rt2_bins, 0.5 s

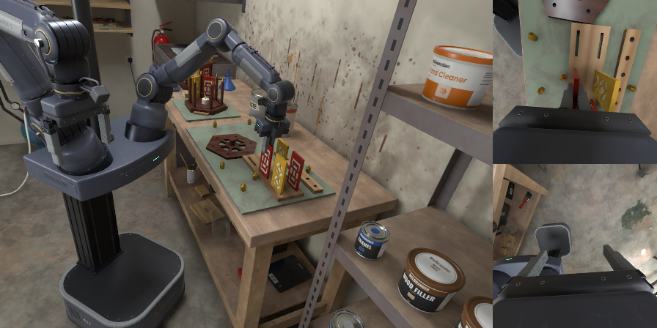R 330 -331 1187, 0 0 -100, 0 -100 0, 110. L 549 224 1015, -11 9 -99, 61 79 0, 7. Base. Camera 897 -730 1546, -35 79 -51, 89 45 10

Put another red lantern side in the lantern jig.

0 128 128 128 128 128 128 0 97 158 159 128 128 128 255 128 128 128
